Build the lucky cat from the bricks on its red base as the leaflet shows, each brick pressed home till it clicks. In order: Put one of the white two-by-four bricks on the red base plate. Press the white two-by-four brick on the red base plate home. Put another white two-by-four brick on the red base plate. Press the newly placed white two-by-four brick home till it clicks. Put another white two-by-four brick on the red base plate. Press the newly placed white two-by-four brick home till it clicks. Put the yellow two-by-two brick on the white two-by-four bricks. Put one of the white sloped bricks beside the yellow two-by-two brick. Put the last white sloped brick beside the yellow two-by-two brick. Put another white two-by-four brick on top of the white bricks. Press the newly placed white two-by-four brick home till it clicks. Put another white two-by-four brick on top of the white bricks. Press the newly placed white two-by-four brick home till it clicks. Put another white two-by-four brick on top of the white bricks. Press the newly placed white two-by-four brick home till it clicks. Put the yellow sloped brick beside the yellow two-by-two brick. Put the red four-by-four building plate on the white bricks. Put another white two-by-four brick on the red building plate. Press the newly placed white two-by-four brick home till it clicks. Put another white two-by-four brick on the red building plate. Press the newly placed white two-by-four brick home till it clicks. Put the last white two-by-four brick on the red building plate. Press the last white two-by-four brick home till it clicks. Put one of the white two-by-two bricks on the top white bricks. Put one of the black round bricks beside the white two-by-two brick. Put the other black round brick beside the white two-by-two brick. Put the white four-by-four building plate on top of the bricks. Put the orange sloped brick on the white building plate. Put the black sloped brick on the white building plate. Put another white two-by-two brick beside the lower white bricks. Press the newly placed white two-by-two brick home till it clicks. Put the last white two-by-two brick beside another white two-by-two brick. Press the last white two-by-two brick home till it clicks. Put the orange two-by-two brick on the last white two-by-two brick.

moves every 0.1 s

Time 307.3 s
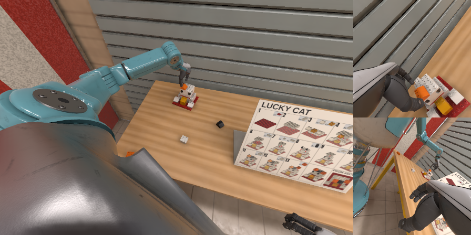C553 R583627237490598514444483581060t515510625i521584626m504585625e582581145 L505610399500600500449501414028t515484624i516424625m507457569e430567339 E545552

L475494485500523500500m500500504
L471501483499532500500i499499500m500499503
L470506483499537500500
L471506484500538500500
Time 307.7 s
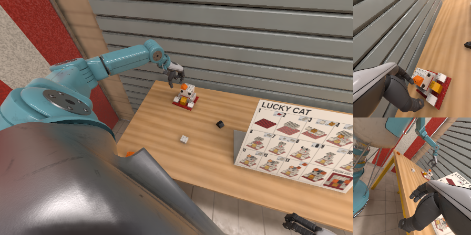C553 R583627237490598514444483581060t515510625i521584626m504585625e582581145 L494610392500600500418500443029t515484624i515423625m507456573e416559336 E545552

L472507485500537500500m500500501
L473507485499537500500
L474508485499538500500
L474508485499538499500
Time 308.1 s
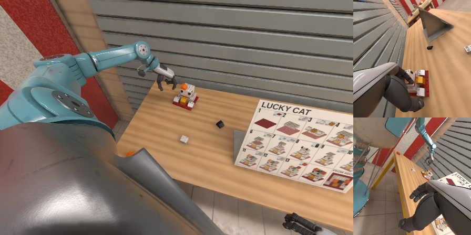C553 R583627237490598514444483581060t515510625i521584626m504585625e582581145 L482612385500600501400500494030t515484624i515423625m507456574e411555334 E545552

L474509484499538500500
L473509484499538500500
L473509484500538500500
L474510484500538501500
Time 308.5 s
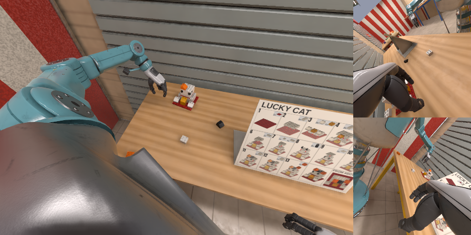C553 R583627237490598514444483581060t515510625i521584626m504585625e582581145 L471616379501600501412501547030t515484624i515423625m507456574e413559335 E545552

L474510484499538501500
L474511484499538501500
L473511484500538501500
L472511483500538501500
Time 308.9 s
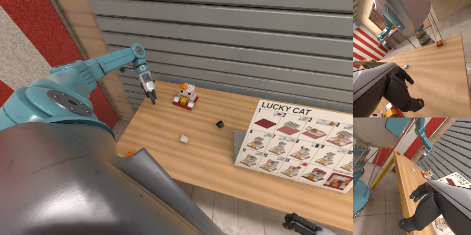C553 R583627237490598514444483581060t515510625i521584626m504585625e582581145 L460620372501600501450500587030t515484624i515423625m507456574e416561336 E545552

L471512483499538501500e499497500
L471513483499537501500
L472514484500534501500
L474515484500530501500
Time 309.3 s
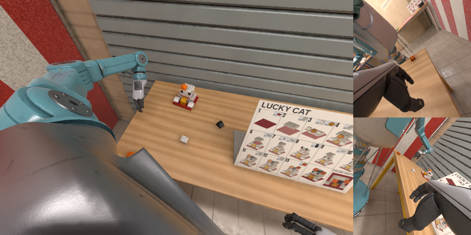C553 R583627237490598514444483581060t515510625i521584626m504585625e582581145 L448626366501600500501500600030t515484624i515423625m507456574e414560335 E545552

L480515487500520501500
L487513492500509500500
L493508496
hold
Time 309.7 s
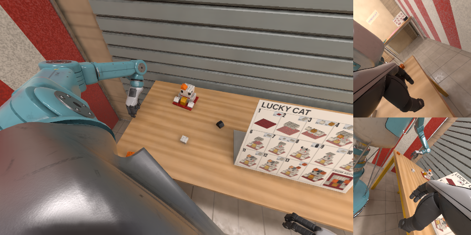C553 R583627237490598514444483581060t515510625i521584626m504585625e582581145 L441631362501600500520500598030t515484624i515423625m507456574e411558333 E545552

hold
hold
B500500497
B500500489
B500500478
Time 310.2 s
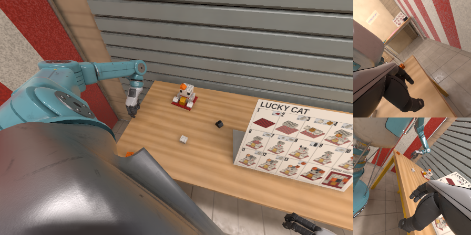C553 R583627237490598514444483581060t515510625i521584626m504585625e582581145 L441631362500600500520500598030t515484624i515423625m507456574e411558333 E545552

B500500467
B500500457
B500501448
B500501441
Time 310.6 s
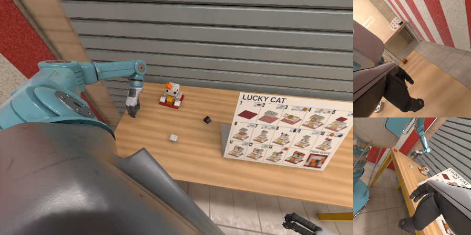C553 R583627237490598514444483581060t515510625i521584626m504585625e582581145 L441631362500600500520500598030t515484624i515423625m507456574e411558333 E545552

B500500434
B500500429
L501500500500501500500 B500501426
L500500500 B500501425
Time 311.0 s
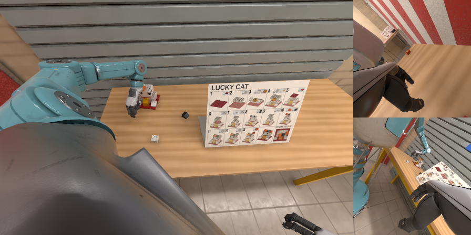C553 R583627237490598514444482581060t515510625i521584626m504585625e582581145 L441631362500600500520500598030t515484624i515423625m507456574e411558334 E545552

L499500500500500500500 B500501425
B501500427
B501500431
B500501436
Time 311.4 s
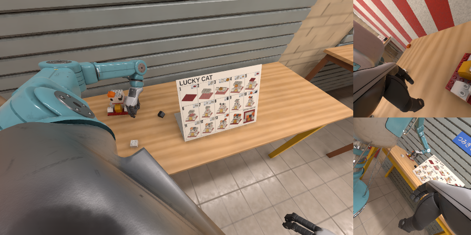C553 R583627237490598514444482581060t515510625i521584626m504585625e582581145 L441631362500600500520500598030t515484624i515423625m507456574e411558334 E545552

B499501443
B500500451
B500500461
B500500471
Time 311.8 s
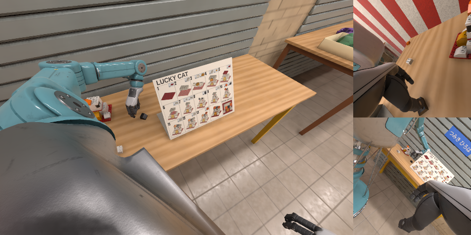C553 R583627237490598515444482581060t515510625i521584626m504585625e582581145 L441631362500600500520500598030t515484624i515423625m507456574e411558334 E545552

B500500482
hold
hold
hold
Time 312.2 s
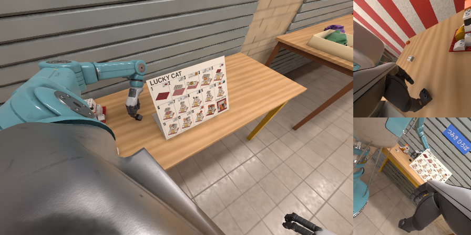C553 R583627237490598514444483581060t515510625i521584626m504585625e582581145 L441631362500600500520500598030t515484624i515423625m507456574e411558333 E545552

hold
hold
L501506502
L502513503
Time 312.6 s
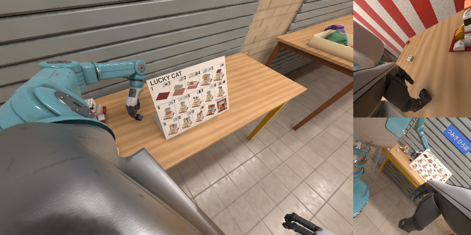C553 R583627237490598514444483581060t515510625i521584626m504585625e582581145 L441632362500600500520500598030t515484624i515423625m507456574e411559334 E545552

L502518502
L501520501
L500518500500499500500
L500513500
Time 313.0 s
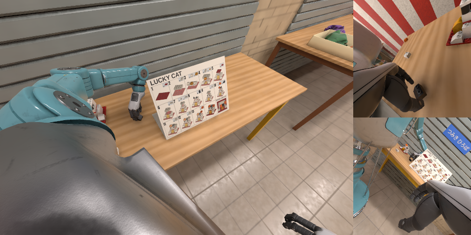C553 R583627237490598514444483581060t515510625i521584626m504585625e582581145 L442640363500600500520500598030t515484624i515423625m507456574e415564334 E545552

L500507500
hold
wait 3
L499500500
hold
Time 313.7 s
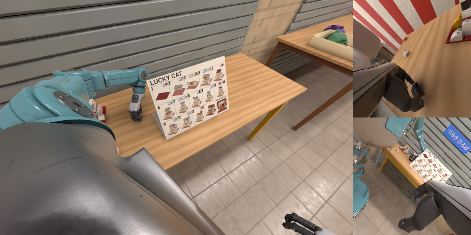C553 R583627237490598514444483581060t515510625i521584626m504585625e582581145 L442641363500600500519500598030t515484624i515423625m507456574e415565333 E545552

L499500500
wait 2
Lt500497500i500503500
Lt500492500i500508500
Lt500488500i500512500
Lt499489500i500512500
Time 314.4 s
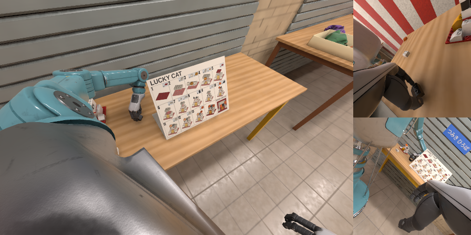C553 R583627237490598514444483581060t515510625i521584626m504585625e582581145 L441641363500600500519500598020t515478624i515429625m507456574e415565333 E545552

Lt500490500i501512500
Lt500500499i501502499
Lt500496498i501506498m500500498
Lt501492497i501509496m500500497
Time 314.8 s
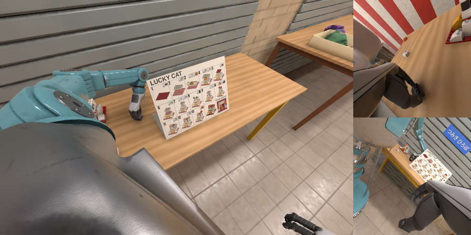C553 R583627237490598514444483581060t515510625i521584626m504585625e582581145 L441641363500600500519500598017t515476624i515433626m507456574e415565333 E545552

L500499500i501508498
L501494502501499501500t501490498i501508498m500500497
L502488505504496503500m500500497
L507486513510488507500i501509498m500500497
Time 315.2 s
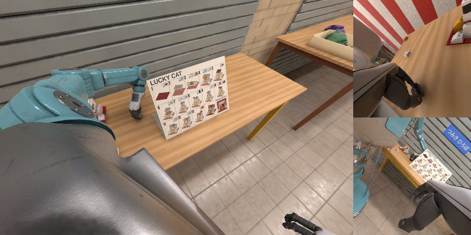C553 R583627237490598514444483581060t515510625i521584626m504585625e582581145 L442639364498600502517498599015t515475624i515433625m507456570e414564334 E545552

L512486520515480511500m500500497
L516484524518474512500
L517480524519471510500m500500497
L517476523520469508500
